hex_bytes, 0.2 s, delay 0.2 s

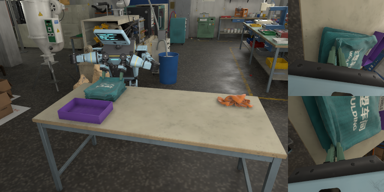R -422 684 1900, -13 87 -48, -23 -50 -83, 6. L -243 684 1853, -14 87 -47, -23 -49 -84, 6. Base. Camera 788, -1 43 90, 100 3 0

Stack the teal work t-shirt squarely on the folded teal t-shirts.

7FF79C83D81E7F97FFF528027A783F8288147ECF69800800800
